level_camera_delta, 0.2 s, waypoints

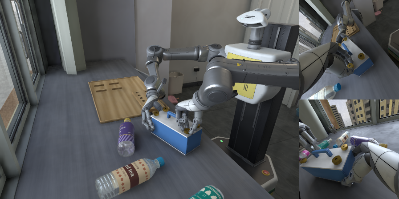R 49 481 755, 53 58 -63, -77 0 -64, 85, tips 10 0 134, 26 103 137, 8 98 136, -11 46 60. L 140 412 610, -1 100 -1, 53 -1 -85, 15, tips 16 -36 134, 26 -65 135, 7 -68 135, -11 -47 60. Base. Camera 521, 0 43 90, 100 0 0

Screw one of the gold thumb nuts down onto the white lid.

R500500500500499500484t494531499i500494501m499481498r500499501 L498500499501599499486t500485496i498508498m499510496r500501500 B500500500
